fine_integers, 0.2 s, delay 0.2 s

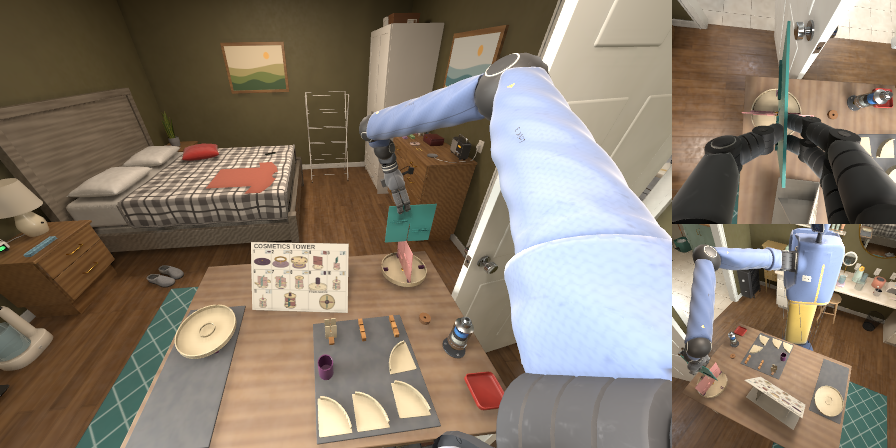R 802 -693 388, -21 -30 -93, -92 38 8, 0, tips 0 -10 176, 15 10 178, -15 9 178. Head -26 34. Camera 127 -70 913, 75 -35 -57, -43 -90 -2
80164,-69255,38813,15638,-23002,1924,0,0,-1048,17571,1517,959,17774,-1517,947,17752,-4462,5964

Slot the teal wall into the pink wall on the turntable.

80059,-69172,36176,15630,-22994,1949,0,0,1456,16254,1517,-1332,16578,-1517,-1146,16767,-4452,5967
